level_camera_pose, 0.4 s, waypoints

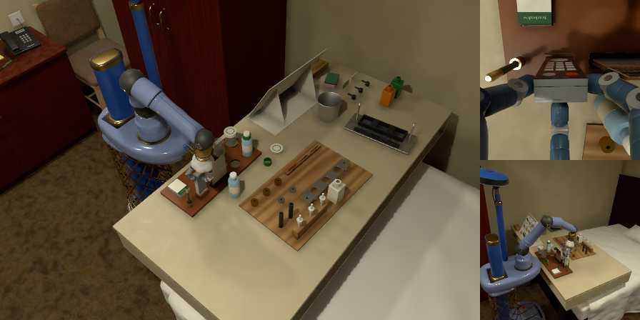R -219 1305 1093, -15 98 14, 94 9 33, 33, tips 0 -32 146, 28 17 147, -8 4 144. Base. Camera 2332, -4 74 67, 100 5 0
R445826523485598514594509533033t500500500i500500500m500500500 B500500500

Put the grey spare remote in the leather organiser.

R445827524486598514594509533018t500504499i496495499m500501501 B500501501
